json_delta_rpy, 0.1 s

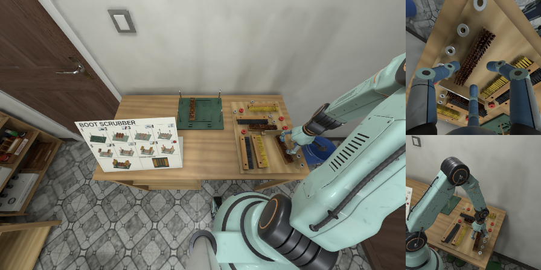R 321 -240 94, 0 0 -100, -15 99 0, 57, tips 0 -37 147, 31 19 146, -31 19 146. Base. Head 0 62. Camera 35 210 741, 47 0 -88, 0 -100 0

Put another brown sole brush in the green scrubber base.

{}
